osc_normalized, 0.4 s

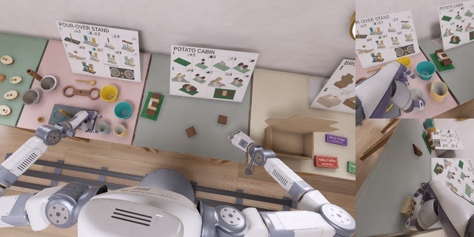R 426 -359 827, 41 -14 -90, 34 94 0, 39, tips 15 10 124, 16 84 125, 6 44 74, -10 40 66, -21 39 60. L 371 352 951, 0 -49 -87, -100 1 0, 39, tips 15 -10 124, 15 -85 125, 6 -43 74, -10 -40 66, -22 -39 59. Base. Camera 198 -68 1904, 26 4 -96, 15 -99 0

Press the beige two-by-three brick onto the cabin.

[-0.001, 0.000, -0.012, 0.000, 0.000, 0.000, 0.29, -0.001, 0.033, 0.000, 0.000, -0.039, 0.000, 0.000, 0.000, 0.000, 0.000, 0.000, 0.000, 0.000, 0.000, 0.000, 0.000, 0.000, 0.000, 0.000, 0.000, 0.000, 0.17, 0.000, 0.000, 0.000, 0.000, 0.000, 0.000, 0.000, 0.000, 0.000, 0.000, 0.000, 0.000, 0.000, 0.000, 0.000, 0.000, 0.000, 0.000]
